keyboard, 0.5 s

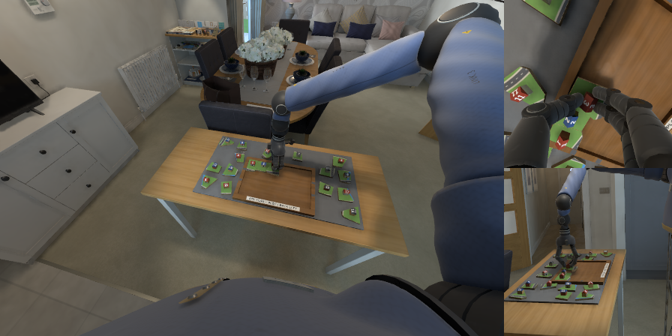R 124 697 602, 1 100 -2, 17 -2 -99, 15, tips 0 -19 176, 15 17 177, -15 20 178. Base. Camera 766, 0 77 63, 100 0 0

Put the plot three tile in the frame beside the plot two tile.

> d1 f2 x15 thumb 0 1 0
